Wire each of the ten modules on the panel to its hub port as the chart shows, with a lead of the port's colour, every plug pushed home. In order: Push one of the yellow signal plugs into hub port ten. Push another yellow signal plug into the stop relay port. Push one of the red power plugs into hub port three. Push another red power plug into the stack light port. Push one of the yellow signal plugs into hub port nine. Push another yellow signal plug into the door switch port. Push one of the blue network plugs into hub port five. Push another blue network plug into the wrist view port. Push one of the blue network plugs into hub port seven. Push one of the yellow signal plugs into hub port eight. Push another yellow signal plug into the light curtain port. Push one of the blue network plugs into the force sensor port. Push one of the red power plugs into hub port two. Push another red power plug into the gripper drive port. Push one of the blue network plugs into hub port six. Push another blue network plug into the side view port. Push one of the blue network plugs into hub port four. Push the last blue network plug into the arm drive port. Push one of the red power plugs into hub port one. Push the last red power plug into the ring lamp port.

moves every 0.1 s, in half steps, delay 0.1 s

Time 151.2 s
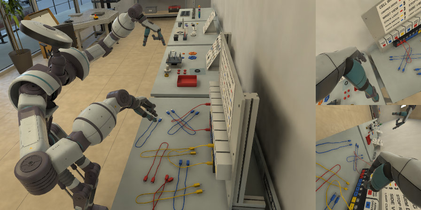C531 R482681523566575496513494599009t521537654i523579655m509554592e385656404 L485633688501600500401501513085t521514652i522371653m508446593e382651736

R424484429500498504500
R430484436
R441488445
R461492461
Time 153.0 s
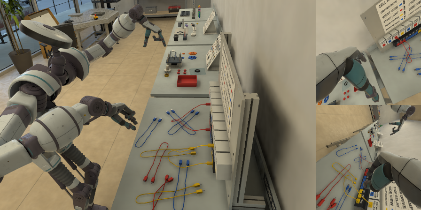C531 R459677502565576496512494599009t521537654i523579655m509554592e348644395 L486636687501600500401501514085t521514652i522371653m508446593e382652736

L533556484501508498500e523544488
L541568477501510498500e524550486
L544572465501512498500e530554481
L549580454502514496500e537560475
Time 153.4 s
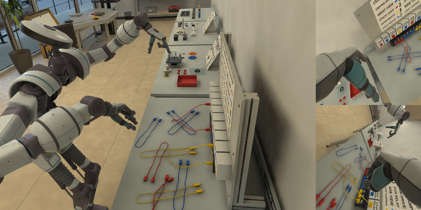C531 R459677502565576496513494599009t521537654i523579655m509554592e348644395 L494649684502600500402501521085t521514652i522371653m508446593e386660734

L554588443502518496500e542566470
L556594429502522495500e547568464
L557594412505524494500e551568459
L556592394506526492500e556566453
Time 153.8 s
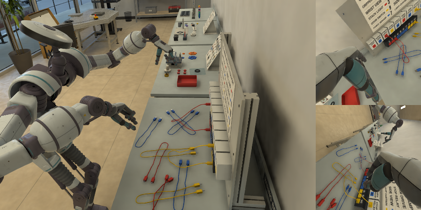C531 R459677502565576496513494599009t521537654i523579655m509554592e348644395 L506668670504600502406503534085t521514652i522371653m508446593e395674727

L555590378505530489500e559564445
L550584363506532487500e562560440
L546580348508534486500e566554435
L538572335509536484500e569548430
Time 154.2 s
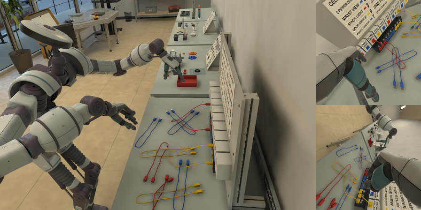C531 R459677502565576496513494599009t521537654i523579655m509554592e348644395 L518687644511599506416506554085t521514652i522371653m508446593e409687716

L530562325508538482500e568544425
L519552320509540480500e567536423
L509544318510540478500e566530420
L498534317508540477500e562522420
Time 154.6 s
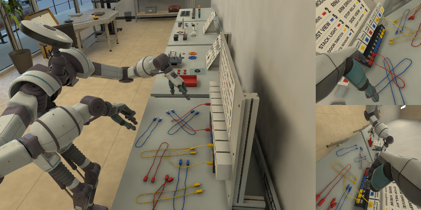C531 R459677502565576496513494599009t521537654i523579655m509554592e348644395 L525700606526596509436510576085t521514652i522371653m508446593e425696700

L488528320508540477500e559516421
L480520329509538475500e557510422
L473516339509538475500e550506426
L468510352508536477500e546502431
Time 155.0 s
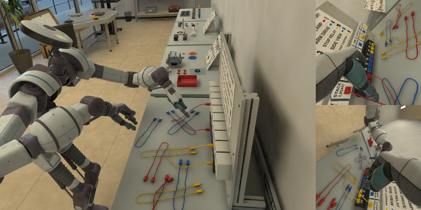C531 R459677502565576496513494599009t521537654i523579655m509554592e348644395 L523705569543590507462511592085t521514652i522371653m508446593e438699682

L465506366507532479500e540498435
L463508383506530481500e534496443
R500498500 L463504400506526483500e528494451
L467504417504522486500e522496460
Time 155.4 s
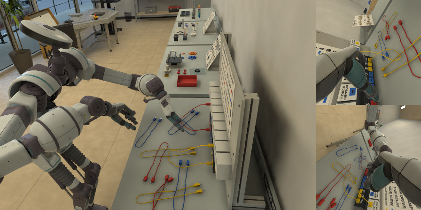C531 R459677502565576496513494599009t521537654i523579655m509554592e348644395 L517706540557582501486508599085t521514652i522371653m508446593e448699668

L472502435503518488500e516494468
L479502453502514490500e512494477
L485502469501508494500e508498486
L493502486499504497500
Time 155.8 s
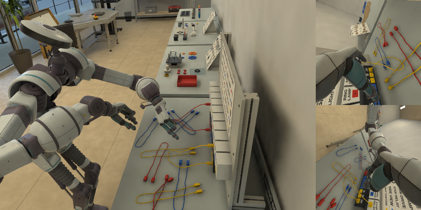C531 R459677502565576496513494599009t521537654i523579655m509554592e348644395 L512707527564577497498506600085t521514652i522371653m508446593e452697660

L499498497
hold
hold
hold
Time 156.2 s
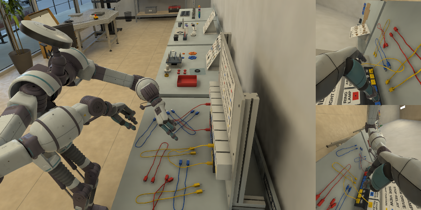C531 R459677502565576496512494599009t521537654i523579655m509554592e348644395 L511707526565576496499506600085t521514652i522371653m508446593e453697659

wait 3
L507508499
L519518497
L538534493
L554548491
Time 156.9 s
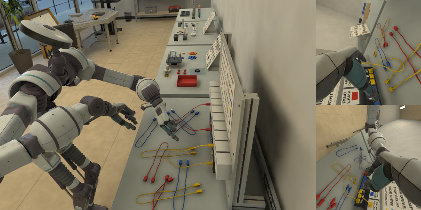C531 R459677502565576496513494599009t521537654i523579655m509554592e348644395 L513708526564576496499506600085t521514652i522371653m508446593e453698659

L566562490
L570566490500500500500
L562562493
L546552494
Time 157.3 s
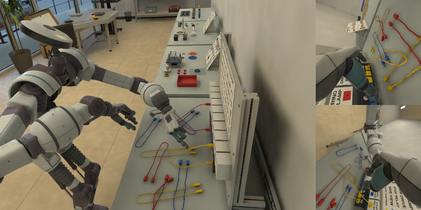C531 R459677502565576496513494599009t521537654i523579655m509554592e348644395 L527721524564577496499506600085t521514652i522371653m508446593e453700655

L526538496
L512522499
L504510500
hold
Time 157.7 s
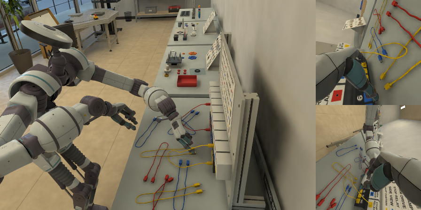C531 R459677502565576496513494599009t521537654i523579655m509554592e348644395 L533729523564577496499506600085t521514652i522371653m508446593e452702652

hold
hold
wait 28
L499508502500498500500t500499500i500508502
L500518504500496500500t500496501i500512502
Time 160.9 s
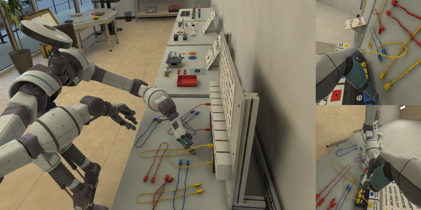C531 R459677502565576496512494599009t521537654i523579655m509554592e348644395 L534730523564576496499506600085t521514652i522371653m508446593e452702652

L502534505500494500500t500493501i500513501
L502542505500492500500t500490501i500511500
L500546504500492500500t500489500i500510500
L500538504500494500500t500490500i500510500
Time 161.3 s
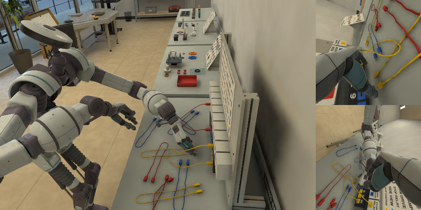C531 R459677502565576496512494599009t521537654i523579655m509554592e348644395 L534737525564577499494506600067t522504653i522388654m508446593e450706651

L499528502t500490500i500510500
L499514502t500490500i500510500
L500506500t500494500i500511500
L500504500t500502500i500511500
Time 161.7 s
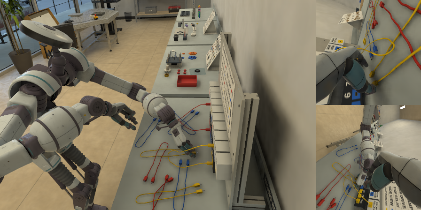C531 R459677502565576496512494599009t521537654i523579655m509554592e348644395 L534742525564577501492506600048t521492653i522401654m508446593e448709651

Li501511500
Lt501504500i501511500
Li501511500
Lt500493500i500501499
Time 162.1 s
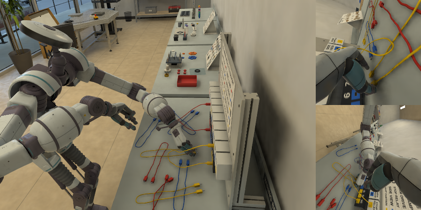C531 R459677502565576496512494599009t521537654i523579655m509554592e348644395 L534742525564577501492506600044t521495653i523415655m508446593e448710651

Lt500482500i501508498m500500497
Lt500496500i500502500m500500501
L500502500t500499500i500500501m500500501
L500504500t500499500i500500501
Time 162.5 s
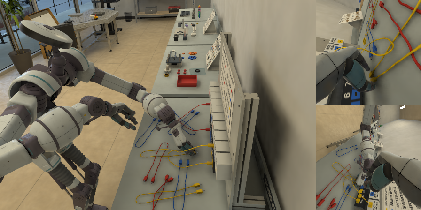C531 R459677502565576496512494599009t521537654i523579655m509554592e348644395 L534742525564577500492506600031t521485653i523421654m508446592e448710651

L500506500t500493500
L500506500t500490500
L500506500t500489500
L500506500t500489500
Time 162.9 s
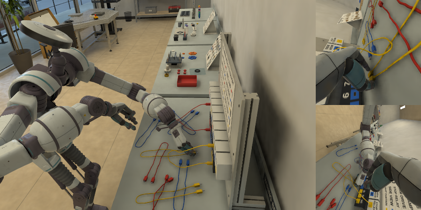C531 R459677502565576496512494599009t521537654i523579655m509554592e348644395 L534743525564577501492506600026t521480653i524421655m508446593e448710651

L500506500t500489500
L500500500t501495500
Lt502489497i501511497m500500498
Lt502482495i503521494m500501496
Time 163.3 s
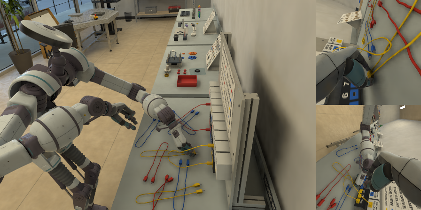C531 R459677502565576496512494599009t521537654i523579655m509554592e348644395 L534744525564577501492506600015t521469653i523421655m508446593e447710651

Lt502477493i504525491
Lm500500496
Lt502476493i504524491m500500496
Lt502477494i504523492m500500496
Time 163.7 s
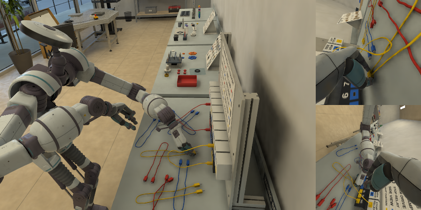C531 R459677502565576496512494599009t521537654i523579655m509554592e348644395 L534744525564577500492506600012t521468653i524424654m508446588e447710651

Lt503479495i504522493m500500496
Lt503481495i504520493m500500496
Lt502484496i502517494m500500496
L500494500i502517494m500500497
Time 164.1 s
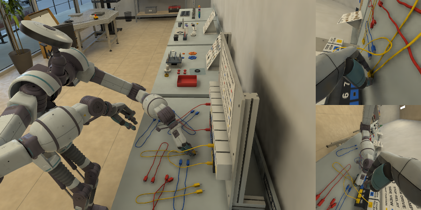C531 R459677502565576496512494599009t521537654i523579655m509554592e348644395 L534744525564577500492506600012t520468653i525424655m508446582e447710651

L500486500t503480495i503520493m500499497
L500484500t503479495
Lt503485496i502513495m500498499
Lt503490497i501508497
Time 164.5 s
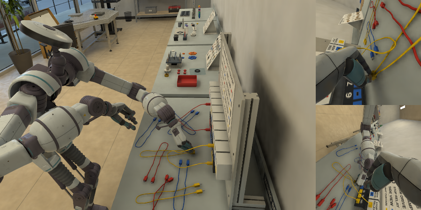C531 R459677502565576496512494599009t521537654i523579655m509554592e348644395 L534741525565576500492506600000t520457650i526438650m508445579e448709651

Lt503490497
hold
hold
hold
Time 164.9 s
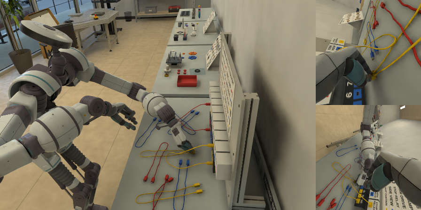C531 R459677502565576496512494599009t521537654i523579655m509554592e348644395 L534740525565576500492506600000t520456650i526439650m508444579e448709651

hold
L502502501
L502498501
L501486498
L501474498
L500466500t501505503i498487505m500502514
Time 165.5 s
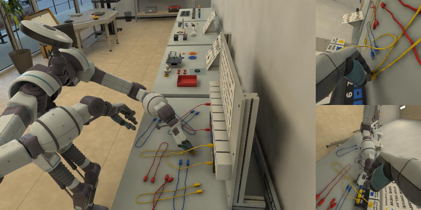C531 R459677502565576496512494599009t521537654i523579655m509554592e348644395 L534739525564577501492506600000t521454650i526439650m508444579e448709651

L500466500t501502503i498491505
L500472500t501501503
L500482500t500496501i500502501
L502492501t500495500i501505500
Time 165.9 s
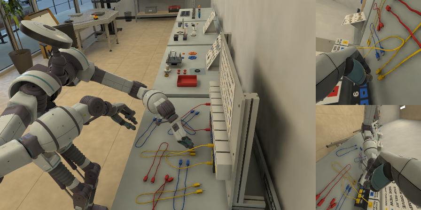C531 R459677502565576496512494599009t521537654i523579655m509554592e348644395 L534732525564577500492506600000t521457653i524430655m508446592e450706651

Lt500494500i501505500
Lt500495500
Lt500494498i501508498m500500499
Lt501486495i502515495m500500496
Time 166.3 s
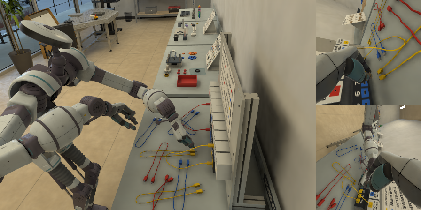C531 R459677502565576496512494599009t521537654i523579655m509554592e348644395 L534731525564577500492506600000t521452654i525433656m508446593e451706651

Lt502484494i503516494
Lt502483494i503517494m500500496
Lt502483494m500500496
Lt503478492i503522491
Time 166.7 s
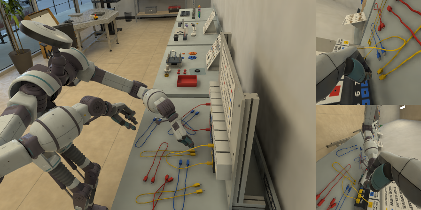C531 R459677502565576496512494599009t521537654i523579655m509554592e348644395 L534731525564577500492506600000t521450653i526436655m509446588e451706651

Lt502486494i502513494m500501500
L500502500t501501498i499495500m500500505
L496508498500502500500t501512500i498486500m500500507
L493514497498506499500t500513501i498487500m500499505
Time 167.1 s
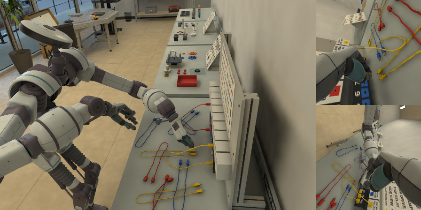C531 R459677502565576496512494599009t521537654i523579655m509554592e348644395 L534731525564577500492506600000t521450652i525435655m509446588e451706651

L487526494498510499500i499490500
L484536493500512500500
L484540493500512500500
L487536494500510500500
